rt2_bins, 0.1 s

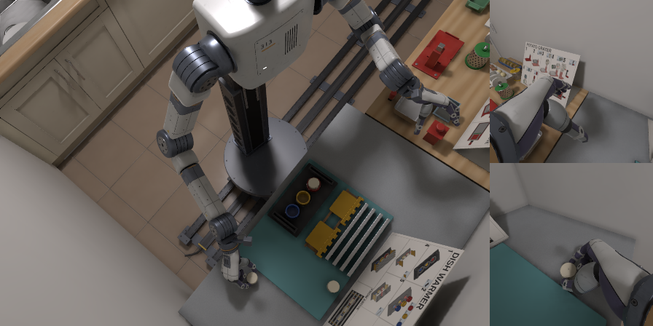R 516 -442 33, 52 28 -81, 49 -87 1, 21, tips 15 21 124, 15 71 125, 7 43 74, -10 40 66, -21 39 60. L 535 287 260, 59 -20 -78, -45 -89 -11, 96, tips 15 12 123, 21 -106 124, 4 -106 125, -13 -107 122, -28 -104 102. Base. Camera 650 -416 1421, -32 14 -94, 61 79 -9

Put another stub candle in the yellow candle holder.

0 128 128 128 128 128 128 240 128 131 127 129 124 127 128 128 127 128 128 128 128 128 127 128 128 128 128 128 128 0 128 128 128 128 128 128 128 128 128 128 128 128 128 128 128 128 128 128
